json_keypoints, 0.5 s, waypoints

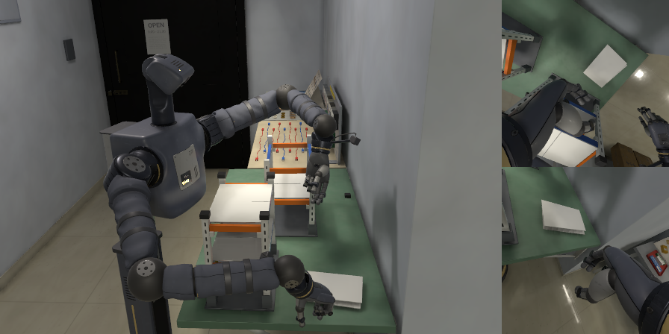R 579 -213 118, -8 0 -100, 49 87 -4, 40, tips 15 19 124, 24 74 125, 6 74 125, -10 40 66, -21 39 60. L 502 104 314, -5 -86 -51, 2 -52 86, 40, tips 15 -19 124, 24 -74 125, 7 -74 125, -10 -40 66, -21 -39 60. Base. Camera 834 -1132 903, -38 85 -36, 92 39 -4
{"right": {"points": [587.8, -212.5, 237.8, 563.7, -238.6, 119.3, 593.3, -186.6, 117.0], "thumb": [14.6, 19.4, 124.4], "index": [23.6, 74.3, 125.2], "middle": [6.4, 74.3, 124.9], "ring": [-9.6, 40.2, 66.0], "little": [-21.0, 39.4, 59.9]}, "left": {"points": [508.6, 207.2, 375.4, 502.7, 89.1, 339.3, 501.4, 119.9, 288.2], "thumb": [14.5, -19.2, 124.2], "index": [23.9, -73.8, 125.4], "middle": [6.7, -73.8, 125.2], "ring": [-10.0, -40.1, 66.1], "little": [-21.1, -38.8, 59.8]}, "base": [0.0, 0.0, 0.000]}

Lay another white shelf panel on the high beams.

{"right": {"points": [586.2, -58.7, 207.5, 580.6, -60.4, 84.0, 602.9, -6.8, 96.5], "thumb": [14.7, 19.5, 124.4], "index": [23.5, 74.1, 125.2], "middle": [6.5, 74.4, 124.9], "ring": [-9.6, 40.3, 65.5], "little": [-20.8, 39.4, 60.0]}, "left": {"points": [543.8, 174.8, 250.2, 551.7, 95.0, 156.0, 544.9, 147.9, 129.5], "thumb": [14.6, -19.2, 124.2], "index": [23.8, -73.6, 125.3], "middle": [6.6, -73.6, 125.2], "ring": [-10.0, -40.3, 65.7], "little": [-20.9, -39.2, 59.7]}}
